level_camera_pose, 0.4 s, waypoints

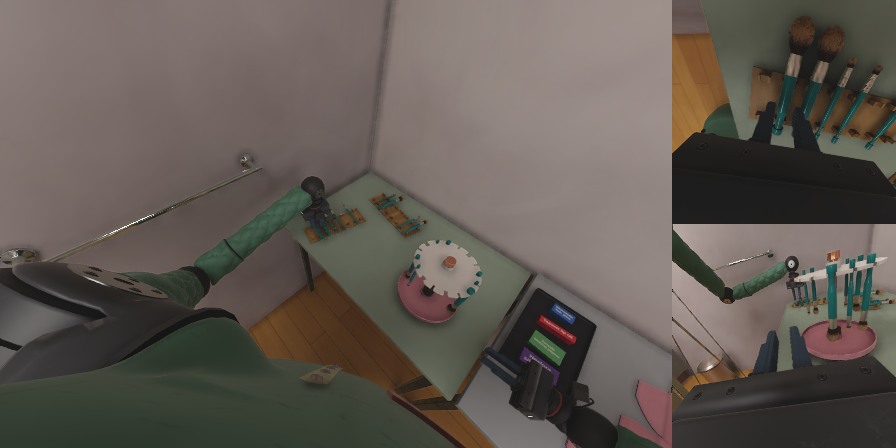R 383 648 106, -74 0 67, 67 0 74, 18. L -86 754 629, 0 100 0, 89 0 46, 25. Base. Camera 1565, 0 77 64, 100 0 0
R596662276426500567567500574018 L478688407500600500589500546025 B500500500

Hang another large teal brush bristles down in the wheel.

L478695408
